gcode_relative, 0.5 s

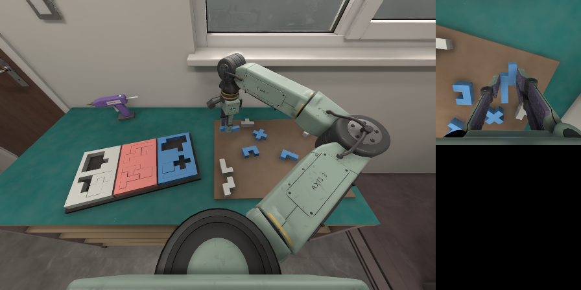R 710 -42 78, 1 1 -100, 96 28 1, 31. Base. Head 0 50. Camera 233 0 517, 64 0 -77, 0 -100 0

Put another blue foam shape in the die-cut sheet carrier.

G91 G1 X-15.9 Y65.3 Z12.8 A-2.2 B-0.2 C-29.3 S30.6
